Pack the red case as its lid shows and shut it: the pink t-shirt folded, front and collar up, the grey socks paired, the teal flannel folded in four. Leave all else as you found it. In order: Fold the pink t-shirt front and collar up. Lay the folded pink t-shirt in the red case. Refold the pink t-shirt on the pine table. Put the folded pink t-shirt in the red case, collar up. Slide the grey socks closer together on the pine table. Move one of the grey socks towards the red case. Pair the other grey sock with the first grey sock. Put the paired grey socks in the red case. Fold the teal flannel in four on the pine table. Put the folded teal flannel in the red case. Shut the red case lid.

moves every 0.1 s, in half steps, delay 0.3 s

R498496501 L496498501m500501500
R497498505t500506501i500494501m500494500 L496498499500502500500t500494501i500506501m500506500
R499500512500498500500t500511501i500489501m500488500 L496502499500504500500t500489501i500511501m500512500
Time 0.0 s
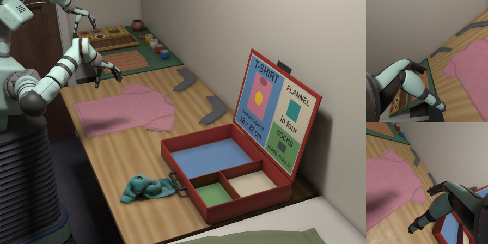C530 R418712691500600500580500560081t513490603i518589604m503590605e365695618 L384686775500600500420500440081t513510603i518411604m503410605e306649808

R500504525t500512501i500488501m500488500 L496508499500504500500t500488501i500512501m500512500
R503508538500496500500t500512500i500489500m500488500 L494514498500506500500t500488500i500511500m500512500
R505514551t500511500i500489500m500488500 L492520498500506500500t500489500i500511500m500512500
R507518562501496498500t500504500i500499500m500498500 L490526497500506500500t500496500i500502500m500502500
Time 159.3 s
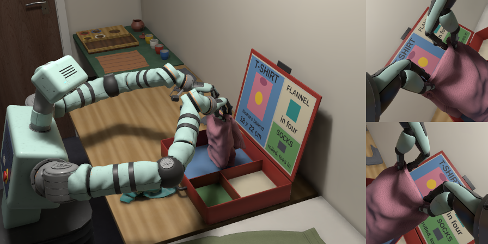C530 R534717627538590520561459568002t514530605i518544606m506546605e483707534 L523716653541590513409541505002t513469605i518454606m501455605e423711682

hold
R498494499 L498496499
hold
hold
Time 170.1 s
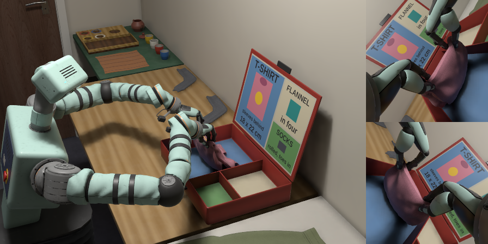C530 R516743619522596514567474570002t514530605i518544606m506546605e483717523 L504743646525597506403525502002t513469605i518455606m501456605e415722690

R470522488494500517500 L470522488494500517500
R472518489494500517500 L470518488494502517500
R472516489494500515500 L472516489494500517500
R474516489492500514500 L474516489492500516500
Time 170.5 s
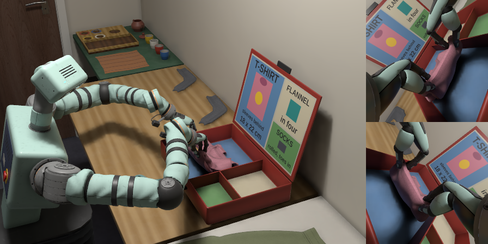C530 R508751616510599509569486571002t514530605i518544606m506546605e483718521 L497750642514599502401514501002t513470605i518455606m501456604e413724691

R478516490492500516500 L477516492494500515500
R483516494494500517500 L483516494494500515500
R489516495494498515500i496472483 L491516496494500515500m503512494
R496518499495498511500 L498518499495500511500
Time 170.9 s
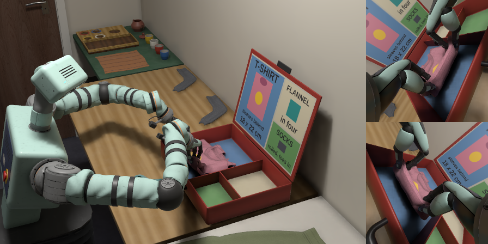C530 R502755614498600504570498571002t514530605i518544606m506546605e483718521 L491755640502600497400502501002t513470605i518455606m501456604e412724692

R504520501496500507500 L504518501496500507500
R510518503 L507518504498500506500t505459475
R511516505499500502500 L511518505499500504500
R515516506499500502500 L515518506
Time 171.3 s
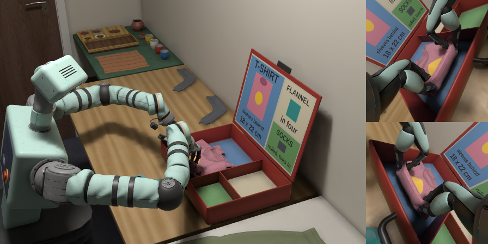C530 R501760614489599500570507571002t514530605i518543606m506545605e483719522 L490759640493599493400493501002t514470605i518455606m505456605e413725691

R517514506 L514516508
R515510506 L514510508
R511508505 L511506505
R506504502 L505502503
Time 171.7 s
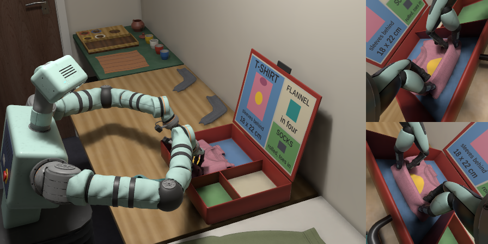C530 R505764615488599499570509571002t514530605i518543606m506545605e482722525 L494764641491599492400491501002t514470605i518455606m505456605e415728689

hold
hold
hold
hold
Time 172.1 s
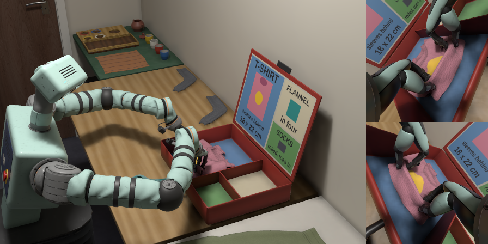C530 R507765616488599500570509571002t514530605i518543606m506545605e482723526 L496765642491599492400491501002t514470605i518455606m505456605e415728688

R500502500503500497500t504535480i497476486m499491494 L500502500501500496500t504464479i497525486m499509494
R500506500504500493500t501516493i499495497m499504499 L500506500504500493500t501484492i499506496m499496498
R500506500505500489500t499490500i500518501m499515501 L500506500505500489500t499510499i500484500m499483500
R502508501503500488500t499480500i500523500m498517501 L502506501505500489500t499520500i499480500m498480501
R504506501502500492500t499476500i499523498m498519500 L503504503t499524500i499477498m498481501
R504500501t499480499i499513498m498516500 L504502501501500498500t499521499i500486499
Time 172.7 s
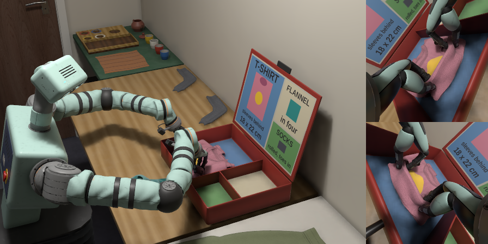C530 R507766616492600502570505571004t513531604i518546606m505549604e482724525 L496766642495600494400495500004t514469604i518453606m505452604e414730689

R506498502t500486498i500504499m498512499 L504500501501500498500t499514499i500495500m500493500
R505498503t500497500m499508500 L506498502t499505499m500498500
R505498503t500503501i500498500m500503500 L506496502t500497501i500502500m500501500
R506498502t501519500i500490500m501494500 L505496503t501482500i500509499m500506499
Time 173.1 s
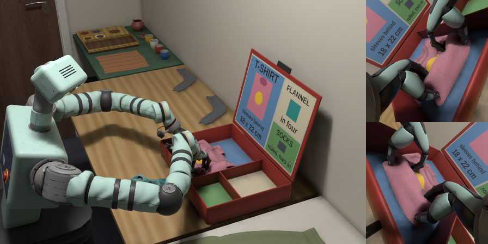C530 R508768616496600503570501571050t513507604i517570605m503570605e482725525 L497768643499600495400499500050t513493604i518430605m503431605e414731688

R506498502t502532495i499481497m501488499 L505498503501500498500t502470496i500517497m500510498
R505498503501500498500t503538488i499476494m501485497 L506498502t503467492i500520496m501512498
R505498503t502525491i500483495m500486498 L506498502t501480495m500510499
R504496501t500507498i500492498m500491500 L503496503t500496499i500505499m500507500
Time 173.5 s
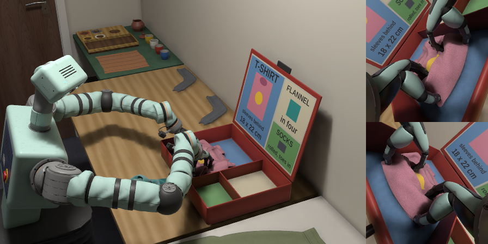C530 R510768617496600503570501571039t513515604i518564605m503569604e482725526 L499768644499600496400499500039t513487604i518436605m503434605e415731688

R504496501t499499502i500496500m500496501 L503496503t499502501i500502500
R504498501t499497502i500497501m500498501 L504498501501500498500t499503502i500501501m500503501
Rt499497502 L502498501t499503502
R500496500t499497501i500498500m500498500 L500496500t499503502i500500501
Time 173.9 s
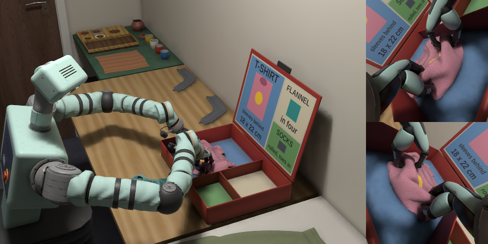C530 R512768618497600503570500571008t514533601i517553603m504556604e482725526 L500768644500600496400500500010t514469601i518448603m503444604e415731687

R500490500t499498501i500499500m500498501 L498490501m500502500
R498482499t499498501 L498482501
R499470498502500499500 L498470499i500501500
R499460498 L498460499
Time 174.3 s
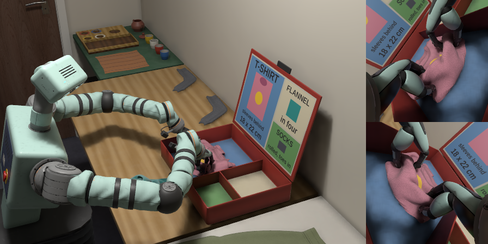C530 R512768618497600503570500571012t513528603i517552604m504554604e482725527 L501767644501600496400501500014t513474604i518448605m503446605e415731687

R499456498500500500500 L498454501m500501500
R499454498 L498454501t500501500
R501456496498502499500t500500499 L497456503
R506456493t500499500i500500501 L499456510502498501500
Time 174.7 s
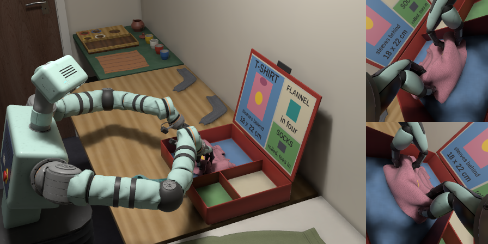C530 R513761618498600504570499571014t513526604i517552605m504553605e483721526 L501761645501600496400501500014t513475604i518448605m503447605e416727688

R513452491498502499500 L502452517
R519448490498504499500 L502448523502498501500
R521448489499504498500t500501500 L505448528502498501500
R524450488499504498500 L507448531504498501500
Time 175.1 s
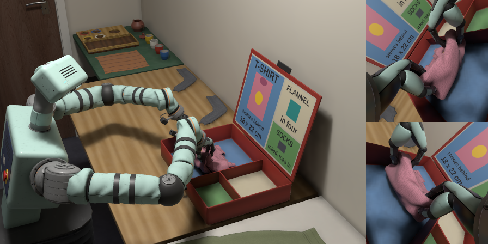C530 R514752617498600503571499571016t513525604i517552605m504553605e483716526 L501752646500600497400500500015t513476604i518448605m503448605e417721688

R524450488 L507450531
R524452488498502499500 L507454531502496499500
R521460489499504498500t500495500i500506500m500505500 L505458528
R519466492499504498500t500489500i500512500m500511500 L504464524502498501500
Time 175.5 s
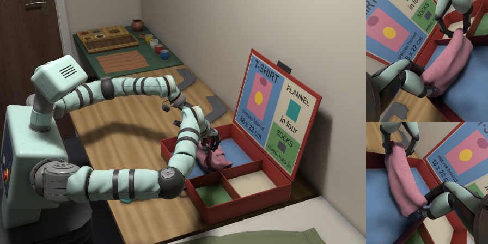C530 R519741614499600502573500568015t513525604i517552606m504553605e483710527 L503741653500600499400500498015t513476604i518448605m503448605e417715689

R512474493t500486500i500515500m500515500 L502474517502498501500
R507482496498502499500t500489500 L501482511
R503490497
hold
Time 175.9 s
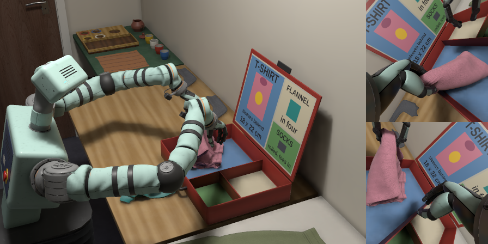C530 R524733612499600501574500567029t513518604i517560606m504561605e483706528 L505733659500600500400500496015t513476604i518448605m503448605e417711689

hold
hold
hold
hold
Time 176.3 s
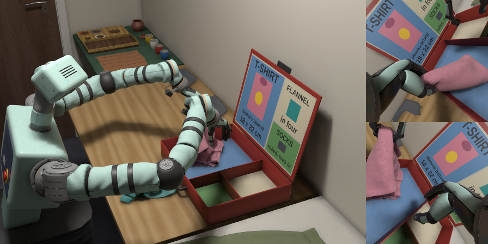C530 R525732612499600500575500566046t513510604i517568606m504569605e483706528 L505732660500600500400500496015t513476604i518448605m503448605e417710689

R497498503503500505500t500498500i500503500m500502500 Lt500496499i500502500m500501500
R496498507503500511500t500493500i500508500m500507500 Lt501484495i499509497m500505498
R496502514504500516500 Lt503472488i499517493m500510496
R495504519506500518500 Lt505467482i499521489m501513494
R492506525505500520500 Li499521490
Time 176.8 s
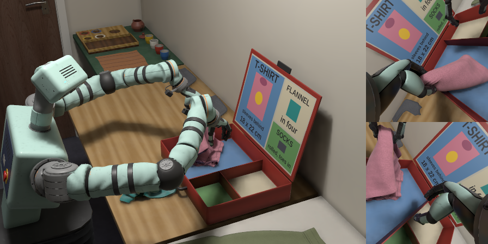C530 R525732613495600501575503566051t513508604i517571606m504572605e483706530 L505732660500600500400500496009t513472603i518451604m503449605e417710689

R491506529505502520500 Lt505469482
R490508530507502520500 Lt504468482i499521489m500511495
R490510532509500523500 Lt505467481i499522488m499512495
R491512535506500524500
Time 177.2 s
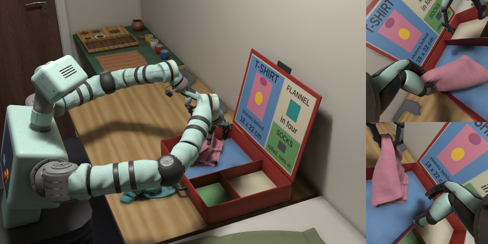C530 R524734619480598505574512566060t513503604i517576606m504576605e483707536 L505732660500600500400500496004t513469603i517453604m505452604e417710689

R491512533506502524500 Li498523488m500513494
R490514530509502523500 Lt505466480
R489516528509500523500 Li498524488
R490514522507500522500 Lt505465480m503512494
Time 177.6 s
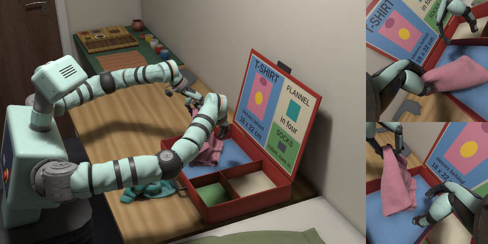C530 R522737626462592510571522567060t513503604i517576606m504576605e481709546 L505732660500600500400500496004t513469603i518453604m502453604e417710689

R492514516505502520500 Li498524487m503513494
R488516513503502511500
R483520508 Lt504464479
R478524505 Li498524487
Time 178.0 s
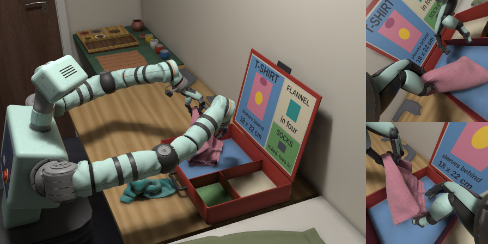C530 R520741632446583515567531568060t513503604i517576606m504576605e478710556 L505732660500600500400500496003t514470604i518454605m507453605e417710689

R477526502
R477524500 Li498524486
R478522498 Li498524486m497513493
R482516497
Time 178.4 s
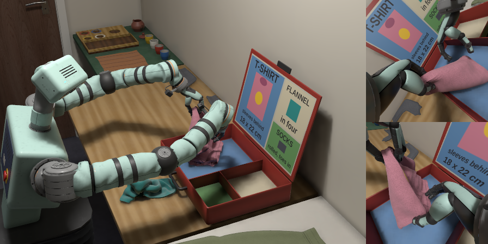C530 R516747635446583515567532568060t513503604i517576606m504576605e478715554 L505732660500600500400500496003t514470604i518454605m508454605e417710689

R486510496 Lt505463478m499514493
Li498525486
hold
R496496499 Lt505462478
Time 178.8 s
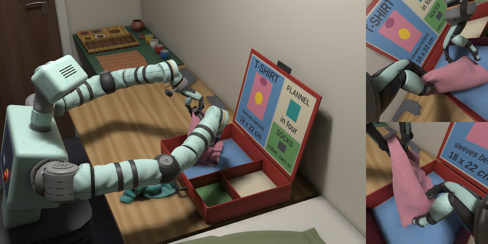C530 R513751635446583515567531568060t513503604i517576606m504576605e479718551 L505732660500600500400500496003t513470604i517454605m501455605e417710689

hold
Li498526485
Lm504513493
hold
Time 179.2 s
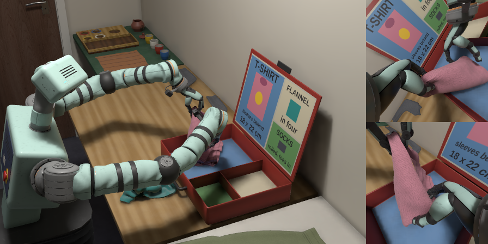C530 R513752635446582515567532568060t513503604i517576606m504576605e479718551 L505732660500600500400500496003t513470604i518454605m501455605e417710689

R497496495
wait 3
R496494501t500507500i500497500m500495500
R493494502
R493494502t500506500i500497500m500495500
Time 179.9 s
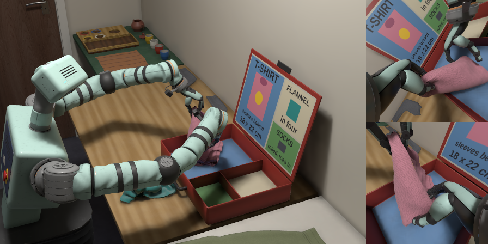C530 R513751634446582515567532568060t513503604i517576606m504576605e479718551 L505732660500600500400500496003t513470604i518454605m501455605e417710689

R496494501t500505500i500496500m500495500
R496494501t500505500m500495500
R495494503i500496500m500495500
Rt500504500i500496500m500495500
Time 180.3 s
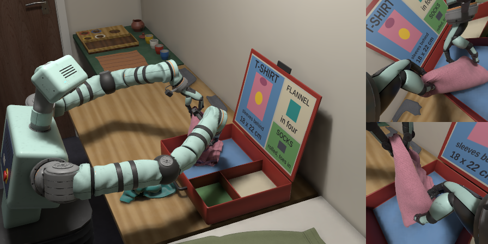C530 R512751635446583515567532568048t513510604i517572606m504570605e479718551 L505732660500600500400500496003t513470604i518454605m501455605e417710689

Rt500503500i500496500m500495500
R497496497t500503500i500495500m500495500
Rt500503500i500495500m500495500
Rt500504500i500494500m500495500 Lt505461477
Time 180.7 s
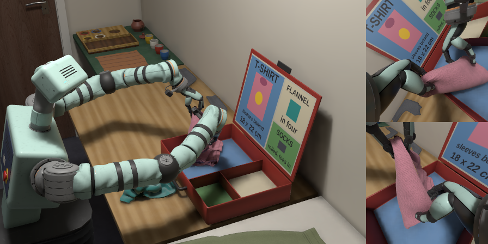C530 R512751636446583515567532568038t513515604i517567606m504563605e479718552 L505732660500600500400500496003t513470604i518454605m501455605e417710689

Ri500494500m500495500
Rt500504500i501494500m500495500 Lm504514493
Rt500504500i501494500m500495500 Li498527485
Rt500504500i500493500m500495500
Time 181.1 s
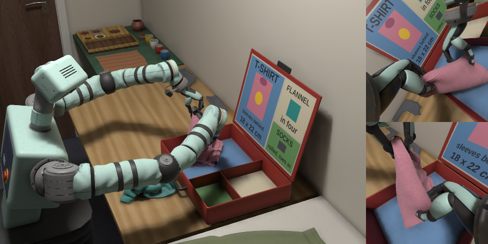C530 R512750636446582515567532568027t513519604i517560606m504557605e479718552 L505732660500600500400500496003t513470604i518454606m501455605e417710689

Rt500504500i500493500m500495500 Lm503514492
Rt500504500i500493500m500495500
Rt500504500i500493500m500495500
Rt499505500i500493500m500494500 Lm501515491
